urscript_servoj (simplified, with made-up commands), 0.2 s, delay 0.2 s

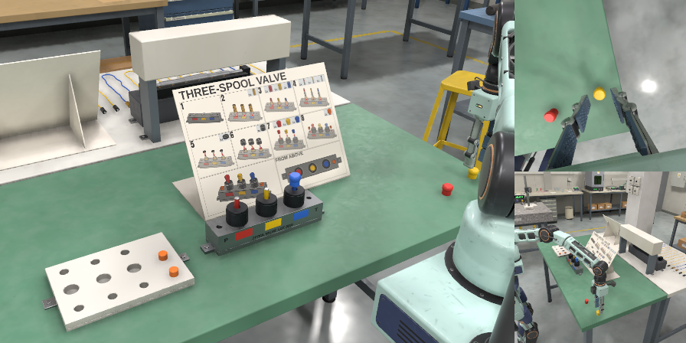R joints 49 69 -8 49 9 63 -55, 450 -530 61, 1 0 -100, 0 -100 0, 44. Torso joints 444. Base. Camera -267 583 695, 74 -46 -50, -52 -86 2
servoj([0.8470, 1.1973, -0.1371, 0.8501, 0.1486, 1.0978, -0.9625])
rq_move(173)
set_torso([0.444])
set_base([0.000, 0.000, 0.0000])

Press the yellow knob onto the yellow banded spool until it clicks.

servoj([0.8450, 1.2054, -0.1364, 0.8657, 0.1486, 1.0719, -0.9624])
